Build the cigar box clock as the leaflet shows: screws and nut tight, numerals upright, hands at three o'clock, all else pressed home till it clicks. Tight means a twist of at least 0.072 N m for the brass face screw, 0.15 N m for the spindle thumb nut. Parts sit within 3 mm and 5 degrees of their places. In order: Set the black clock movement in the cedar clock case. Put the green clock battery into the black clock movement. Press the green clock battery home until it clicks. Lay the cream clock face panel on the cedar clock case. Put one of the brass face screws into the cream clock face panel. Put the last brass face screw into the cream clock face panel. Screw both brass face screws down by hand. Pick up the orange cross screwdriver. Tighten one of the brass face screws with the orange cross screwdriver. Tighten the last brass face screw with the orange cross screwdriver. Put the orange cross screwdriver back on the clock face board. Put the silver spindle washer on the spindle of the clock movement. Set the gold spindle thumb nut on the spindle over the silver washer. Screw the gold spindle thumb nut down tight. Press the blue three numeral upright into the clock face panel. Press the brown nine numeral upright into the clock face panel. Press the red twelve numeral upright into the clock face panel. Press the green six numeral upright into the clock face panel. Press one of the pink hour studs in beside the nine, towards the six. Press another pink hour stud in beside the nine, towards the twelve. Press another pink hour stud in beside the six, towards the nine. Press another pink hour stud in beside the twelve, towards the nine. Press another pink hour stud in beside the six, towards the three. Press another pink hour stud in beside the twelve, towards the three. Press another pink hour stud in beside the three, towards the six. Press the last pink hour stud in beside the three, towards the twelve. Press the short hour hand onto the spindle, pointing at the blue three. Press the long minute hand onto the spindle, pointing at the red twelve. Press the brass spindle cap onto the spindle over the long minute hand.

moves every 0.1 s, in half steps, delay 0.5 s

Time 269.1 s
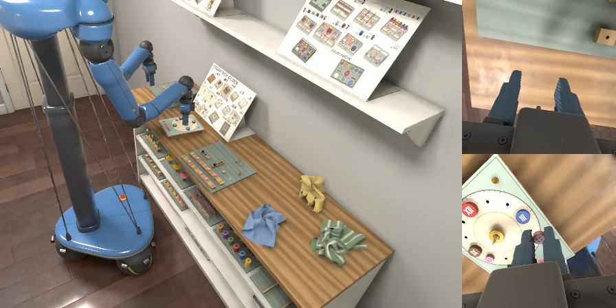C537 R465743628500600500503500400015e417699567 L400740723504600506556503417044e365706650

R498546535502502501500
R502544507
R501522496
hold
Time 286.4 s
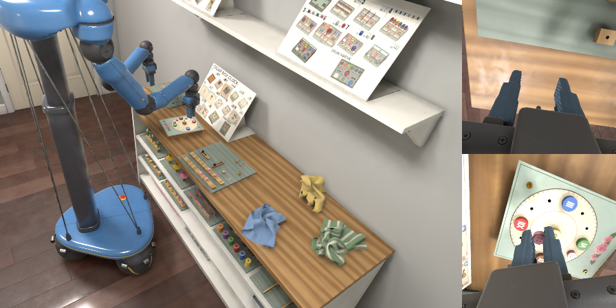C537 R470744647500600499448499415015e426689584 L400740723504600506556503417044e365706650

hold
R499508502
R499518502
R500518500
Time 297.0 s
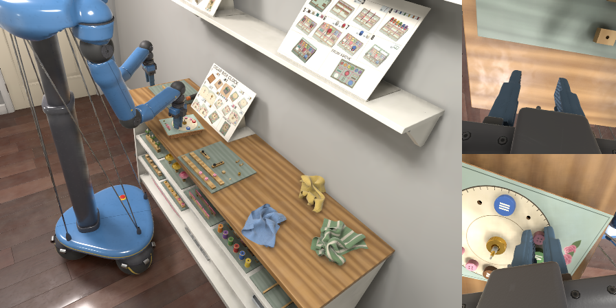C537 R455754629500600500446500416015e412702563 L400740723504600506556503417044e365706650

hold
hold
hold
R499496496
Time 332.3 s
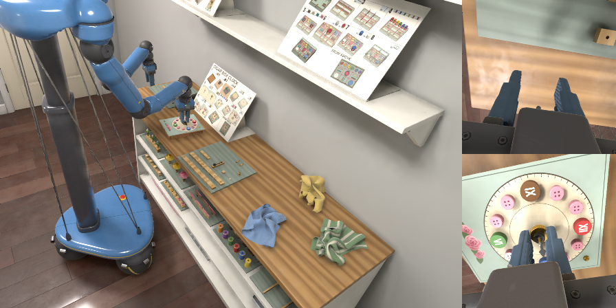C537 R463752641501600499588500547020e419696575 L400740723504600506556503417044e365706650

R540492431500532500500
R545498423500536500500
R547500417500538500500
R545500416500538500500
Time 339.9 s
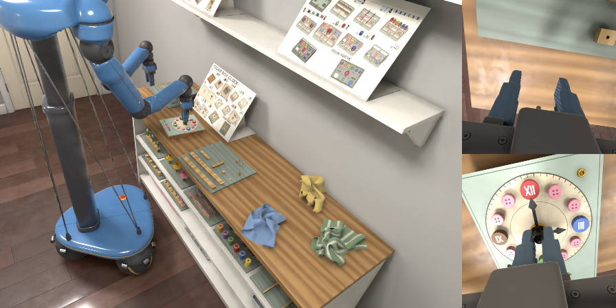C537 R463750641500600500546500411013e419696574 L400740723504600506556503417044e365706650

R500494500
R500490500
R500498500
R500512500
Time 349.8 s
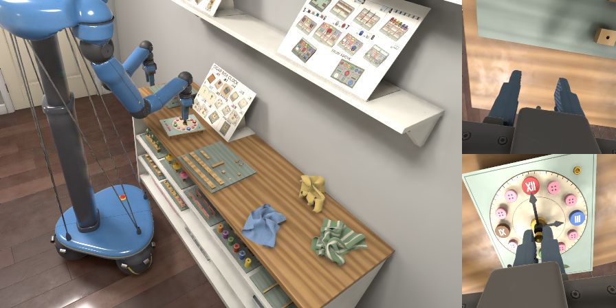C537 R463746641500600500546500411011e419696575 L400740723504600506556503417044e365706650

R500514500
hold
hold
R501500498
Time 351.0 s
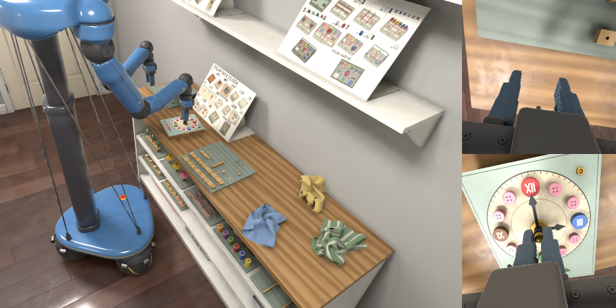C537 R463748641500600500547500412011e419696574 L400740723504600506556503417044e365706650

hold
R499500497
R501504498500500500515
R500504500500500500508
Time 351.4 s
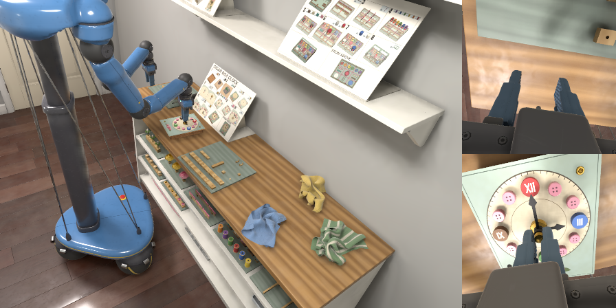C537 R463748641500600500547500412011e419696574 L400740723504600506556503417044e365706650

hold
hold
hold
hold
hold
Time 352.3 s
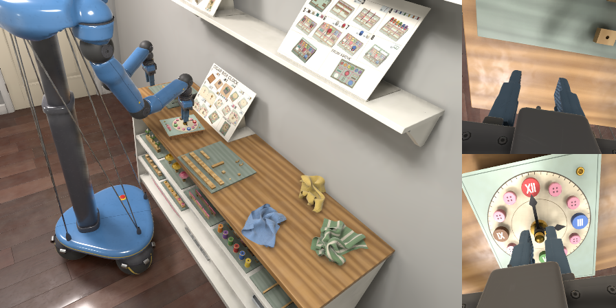C537 R463749641500600500547500412019e419696574 L400740723504600506556503417044e365705650

R494404498513500492540
R470420483515500493540
R445446463515500493527
R439472457513500492500
R446492461508500495500
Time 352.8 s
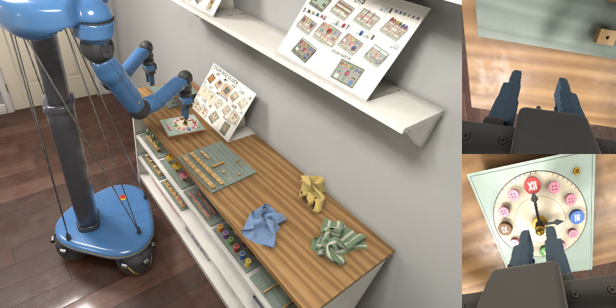C537 R463740641503600503547502412019e419697573 L400740723504600506556503417044e365706650

R468500478
R489502494
R499502502500500500500
hold
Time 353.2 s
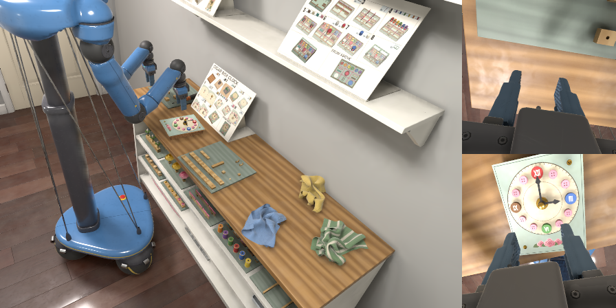C537 R454724635510598516547510412060e411701564 L400740723504600506556503417044e365706650

hold
hold
hold
hold
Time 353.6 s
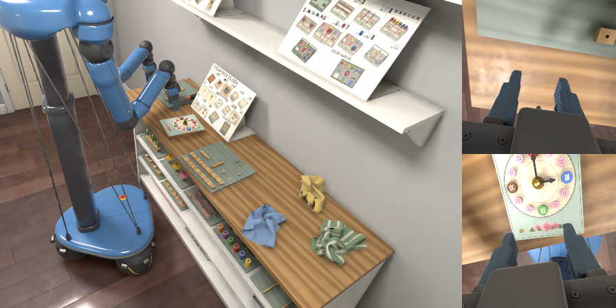C537 R450724632511598518548511413060e408703560 L400740723504600506556503417044e365705650

hold
hold
hold
hold
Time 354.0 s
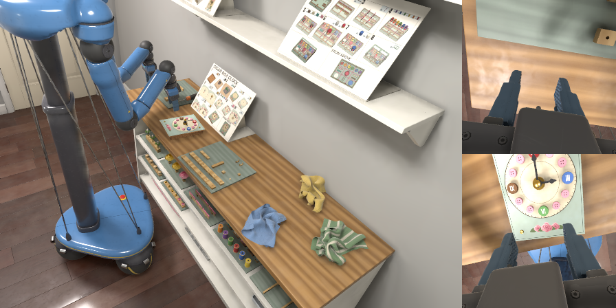C537 R450724632511598518548511413060e408703560 L399740723504600506556503417044e365706650

hold
hold
hold
hold
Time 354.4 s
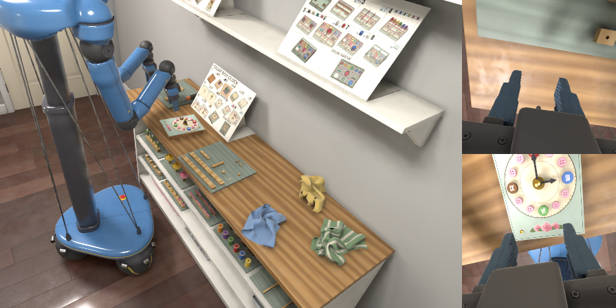C537 R450724632511598518548511413060e408703560 L400740723504600506556503417044e365706650

hold
hold
hold
hold
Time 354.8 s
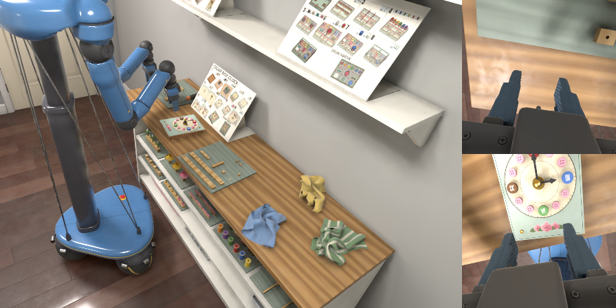C537 R450724632511598518548511413060e408703560 L400740723504600506556503417044e365706650

hold
hold
hold
hold
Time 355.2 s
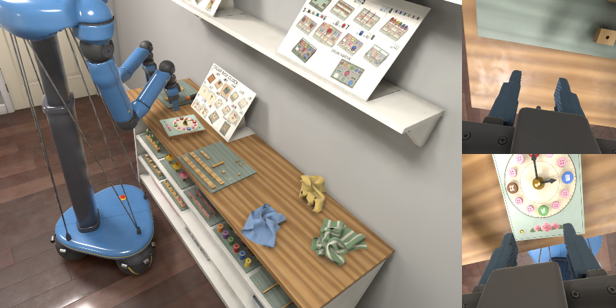C537 R450724632511598518548511413060e408703560 L400740723504600506556503417044e365706650

done
